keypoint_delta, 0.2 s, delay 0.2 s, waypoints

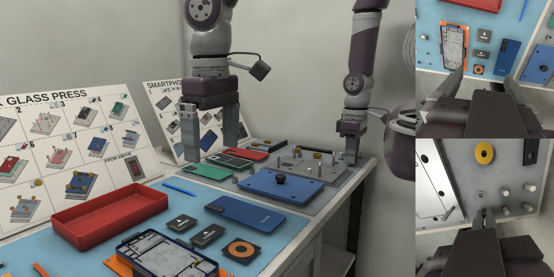R 417 298 844, 0 100 0, 65 0 76, 9. L 3 147 504, -1 100 1, 65 0 76, 94. Base. Camera 322, -1 25 97, 100 4 0

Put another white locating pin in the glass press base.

R500493500503499503497499497 L499501500 B500499500
